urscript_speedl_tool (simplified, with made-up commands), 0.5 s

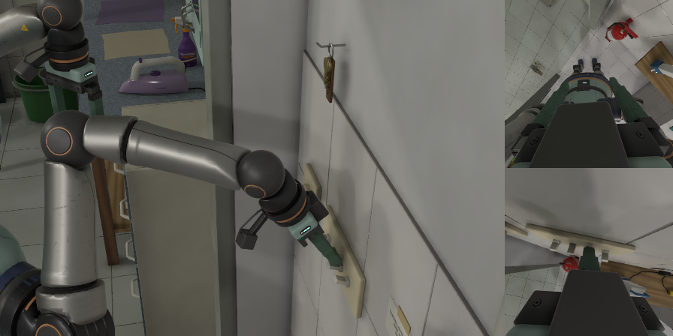R 130 719 814, 52 84 18, 31 1 -95, 0. L -297 595 992, 0 100 0, 83 0 -56, 80. Camera 2044, 0 56 83, 100 0 0

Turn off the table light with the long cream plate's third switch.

right: speedl(in_tool([-0.019, 0.000, 0.027, 0.00, 0.00, 0.00]), a=5)
right: rq_move(253)
left: speedl(in_tool([0.000, 0.000, 0.000, 0.00, 0.00, 0.00]), a=5)
left: rq_move(0)
